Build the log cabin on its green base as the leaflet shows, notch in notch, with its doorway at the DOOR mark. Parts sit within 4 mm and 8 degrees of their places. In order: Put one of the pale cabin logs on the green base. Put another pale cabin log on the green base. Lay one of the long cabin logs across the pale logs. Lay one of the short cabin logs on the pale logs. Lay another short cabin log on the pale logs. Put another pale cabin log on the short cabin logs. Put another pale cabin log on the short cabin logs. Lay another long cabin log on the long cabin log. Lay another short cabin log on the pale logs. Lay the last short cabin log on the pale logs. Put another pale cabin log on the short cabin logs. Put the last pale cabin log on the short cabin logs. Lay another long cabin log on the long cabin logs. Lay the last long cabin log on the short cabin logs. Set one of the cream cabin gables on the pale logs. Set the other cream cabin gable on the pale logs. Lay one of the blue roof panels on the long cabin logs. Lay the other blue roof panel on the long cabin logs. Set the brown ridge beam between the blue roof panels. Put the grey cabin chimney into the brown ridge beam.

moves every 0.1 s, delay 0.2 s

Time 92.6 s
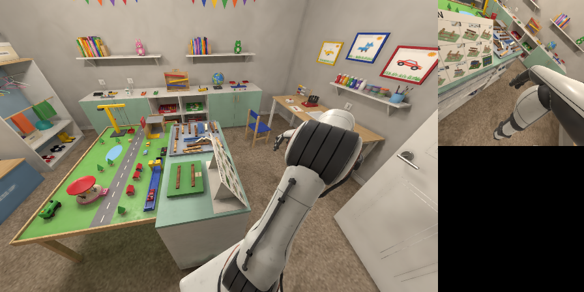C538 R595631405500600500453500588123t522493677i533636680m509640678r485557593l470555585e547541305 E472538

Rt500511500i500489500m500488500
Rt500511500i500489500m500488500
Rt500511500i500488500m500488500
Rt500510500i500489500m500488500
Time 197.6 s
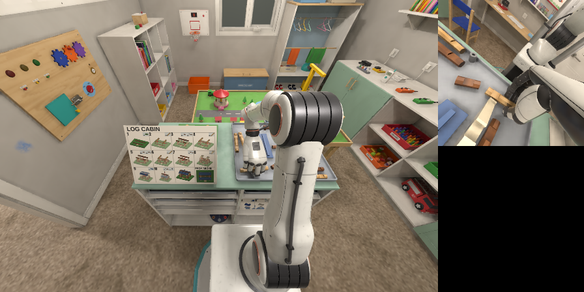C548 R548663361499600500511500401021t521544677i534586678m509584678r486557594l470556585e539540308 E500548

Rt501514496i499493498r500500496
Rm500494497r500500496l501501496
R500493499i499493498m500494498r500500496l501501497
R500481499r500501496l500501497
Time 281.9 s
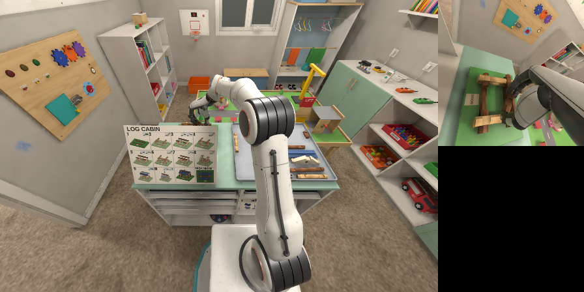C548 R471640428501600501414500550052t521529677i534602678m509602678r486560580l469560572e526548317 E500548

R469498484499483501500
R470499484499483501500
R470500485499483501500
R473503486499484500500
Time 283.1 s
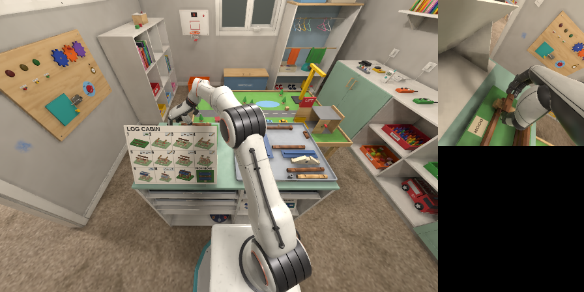C548 R446645416500600500400500504052t521529677i534602678m509602678r486560580l469560572e515559325 E500548

R502498499
hold
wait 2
R501504498500499500500
R501509498
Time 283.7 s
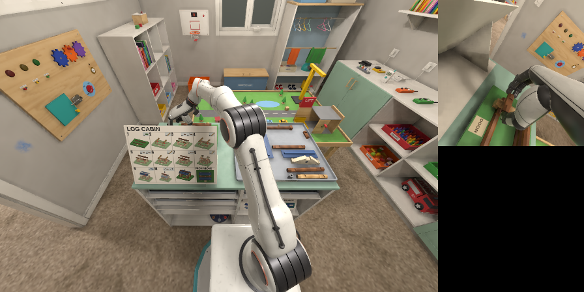C548 R446645416500600501400500504052t521529677i534602678m509602678r486560580l469560572e515558325 E500548

R501510498499499500500
R500507499
R501504500
R501502499
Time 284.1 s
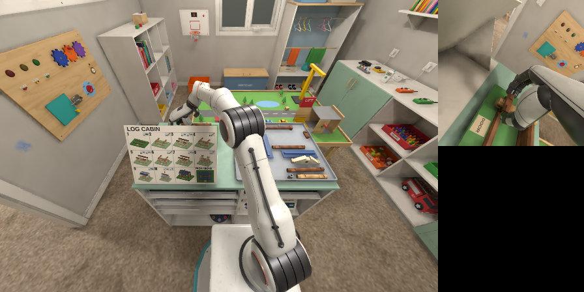C548 R446649416500600500400500503052t521529677i534602678m509602678r486560580l469560572e515560326 E500548

hold
hold
Rt500508499i500497500m500496500r500501499
Rt500503500i500499500m500499500
Rt500499500i500501500m500501500r500499500
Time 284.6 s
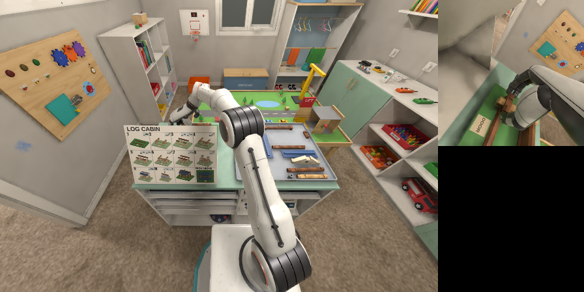C548 R446650416500600500400500503052t521529677i534602678m509602678r486560580l469560572e515560326 E500548

Rt500499500i500501500r500499500
Rt500498500i500502500m500502500
Rt500498500i500503500m500502500
Rt500496500i500504500m500505500r500500502l500499502
Rt500497500r500499505
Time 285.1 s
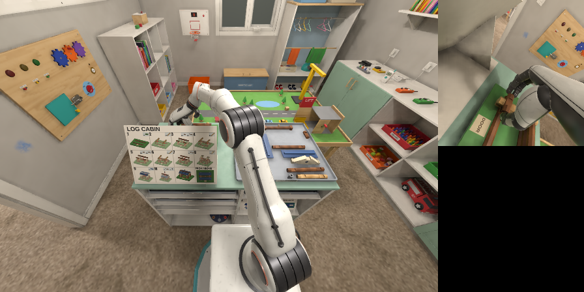C548 R446650416500600500400500503056t521527677i534604678m509604678r486560580l469560572e515560326 E500548

Ri500502500l501497507
Rr500498509l501498504
Rl501498507
Rr500499506l501499506
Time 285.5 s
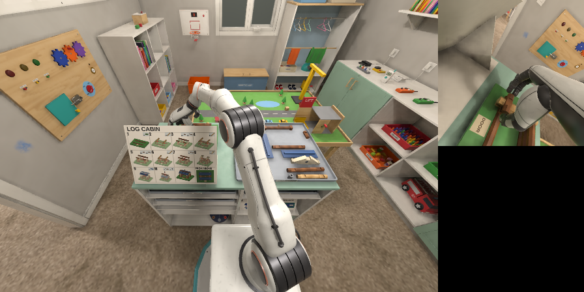C548 R446650416500600500400500503063t521524677i534608678m509609678r486558585l469557577e515560326 E500548

Rt501500500r500500503l501499505
Rr500500502
R501497499
R501487499r500500501l500500501
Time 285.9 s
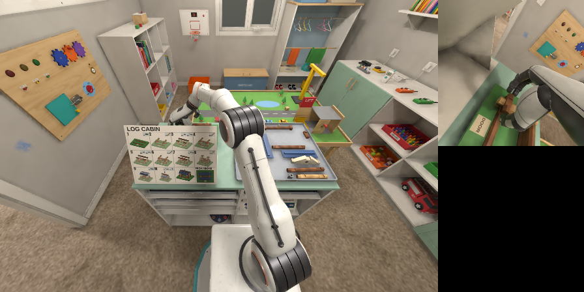C548 R446650416500600500400500503064t521524677i534608678m509609678r486557593l470555584e515560326 E500548

R504477499
R517476500500502500500
R532481501500504500500
R545490502499505500500
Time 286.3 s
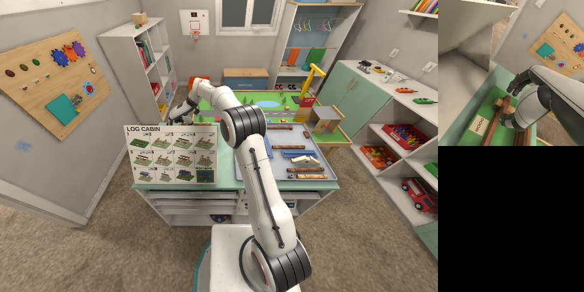C548 R448644416500600500400500503064t522524677i534608678m509609678r486557594l470555585e515559325 E500548

R550498502499505500500
R553503503500506500500
R554503503500506499500
R553502503499506499500
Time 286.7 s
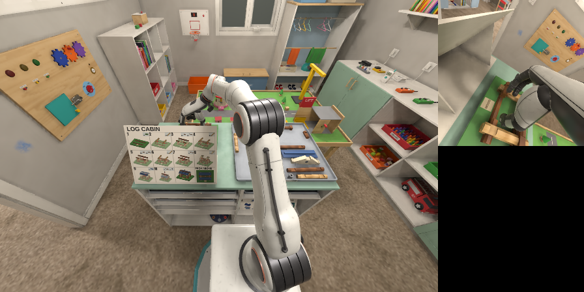C548 R464640417499600500400499510064t522524677i534608678m509609678r486557594l470555585e523552321 E500548

R553502503499506499500
R554503503500505499500
R553503502500505499500
R554503502499506499500
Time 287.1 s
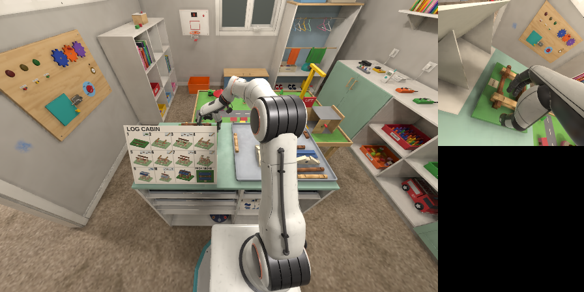C548 R490642419499600500402499520064t522524677i534608678m509609678r486557594l470555585e532548319 E500548

R552502503499506499500
R553503503500506499500
R553503503500506499500
R553503503500507499500
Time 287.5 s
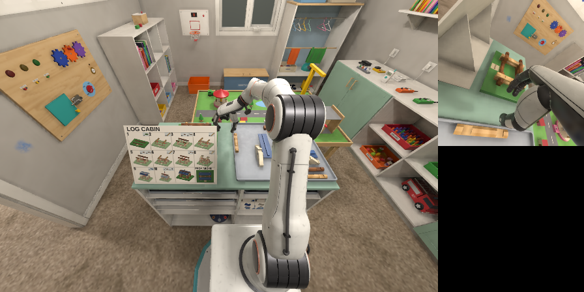C548 R511644420499600500404499528064t522524677i534608678m509609678r486557594l470555585e540547318 E500548

R552503503500509499500
R553503503500511499500
R552502503500512499500
R552502503500513499500
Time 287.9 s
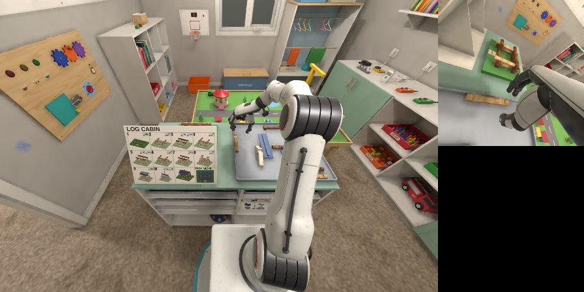C548 R537646421499600500409499541064t522524677i534608678m509609678r486557594l470555585e549547317 E500548

R552503503500513499500
R552503503500514499500
R553503503500515499500
R552502503501515499500
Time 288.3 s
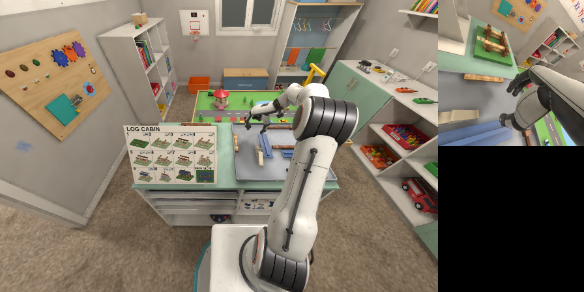C548 R560647423499600500419500558064t522524677i534608678m509609678r486557594l470555585e557548316 E500548

R552502503501516499500
R552502503500517499500
R551503503500517498500
R551502504501517498500
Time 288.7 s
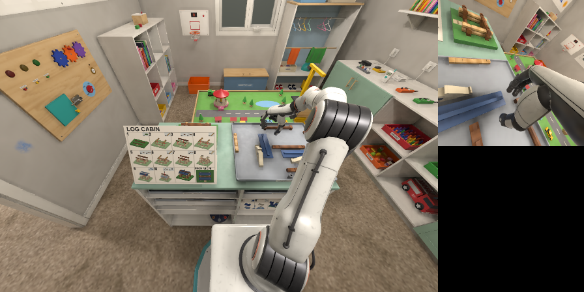C548 R584649424499600499435500576064t522524677i534608678m509609678r486557594l470555585e564550316 E500548

R552502503501517499500
R552502503501517499500
R552502504501517498500
R551502504501518498500
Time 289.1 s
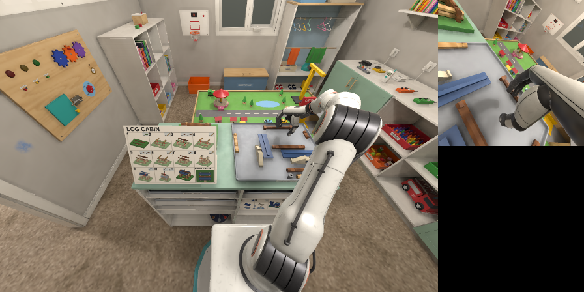C548 R604650425499600499454500589064t522524677i534608678m509609678r486557594l470555585e572554316 E500548

R552502503501518499500
R551502503501517499500
R550502504500517498500
R541501504500514498500
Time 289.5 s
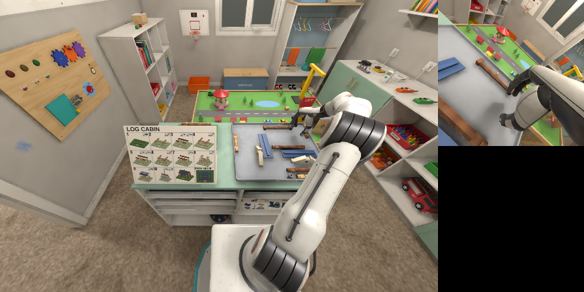C548 R630652427498600500483500599064t522524677i534608678m509609678r486557594l470555585e579559316 E500548

R528500503501510498500
R514499501501506498500
R503498500501502498500
R498499500
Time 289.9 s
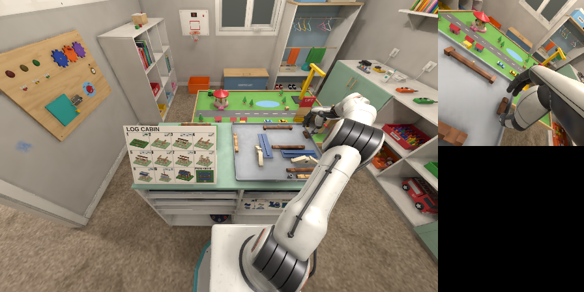C548 R646653428499600499501501600064t522524677i534608678m509609678r486557594l470555585e585566318 E500548

hold
hold
hold
R498498500
R497498500
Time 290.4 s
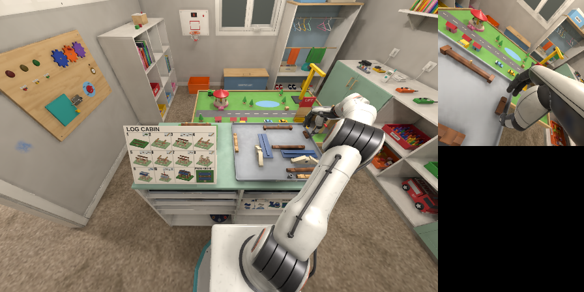C548 R647653428500600500503500600064t522524677i534608678m509609678r486557594l470555585e585566318 E500548

hold
R498498499
hold
hold
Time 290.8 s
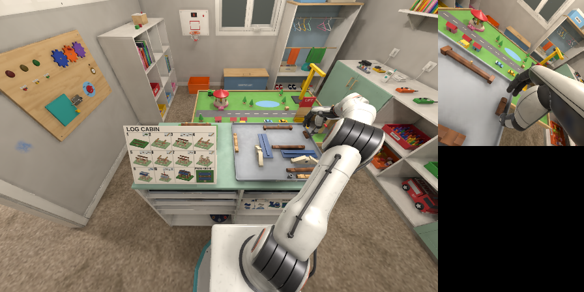C548 R646652428500600500503500600064t522524677i534608678m509609678r486557594l470555585e585566318 E500548

R499506499
R499513499
R498517499
R499515499
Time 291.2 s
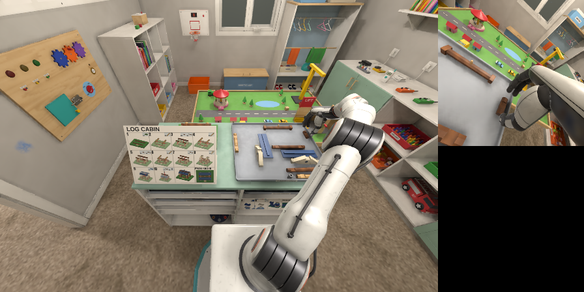C548 R646653428500600500503500600064t522524677i534608678m509609678r486557594l470555585e585566318 E500548

R499513499
R499511499
R499506499
hold
